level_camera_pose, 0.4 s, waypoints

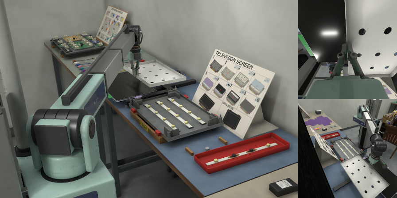R -117 713 1973, -2 100 0, 90 2 43, 1. Base. Camera 1632, -3 40 92, 100 6 0
R471678743498600500590502543001 B500500500

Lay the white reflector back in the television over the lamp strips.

R475677699500600500590500543000
